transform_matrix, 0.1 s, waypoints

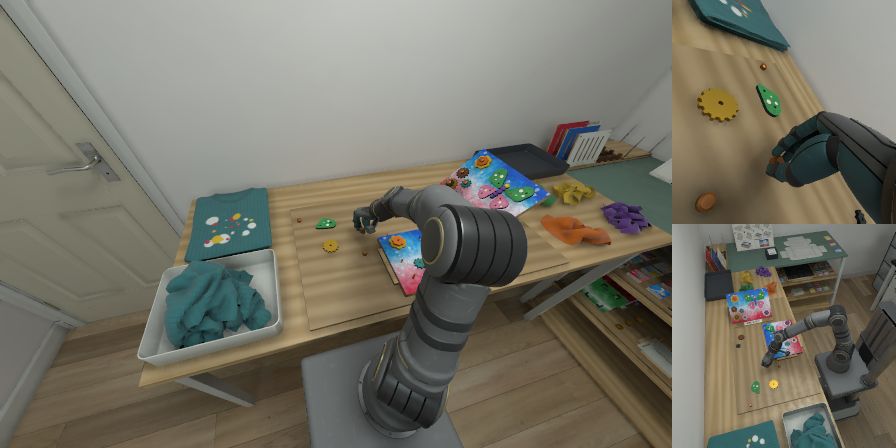R 490 -70 67, 0 0 -100, 93 37 0, 8, tips 13 29 105, 18 50 105, 3 51 106. Base. Camera 18 139 623, 67 -17 -72, -25 -97 0
matrix: -0.366 0.931 -0.002 0.490 0.931 0.366 0.001 -0.070 0.001 -0.002 -1.000 0.067; gripper: 0.008; thumb: 0.013 0.029 0.105; index: 0.018 0.050 0.105; middle: 0.003 0.051 0.106
base: 0.000 0.000 0.000

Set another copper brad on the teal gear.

matrix: -0.572 0.820 0.000 0.407 0.820 0.572 -0.002 -0.144 -0.001 -0.001 -1.000 0.078; gripper: 0.000; thumb: 0.014 0.041 0.101; index: 0.018 0.043 0.103; middle: 0.004 0.045 0.104
base: 0.001 0.001 0.000
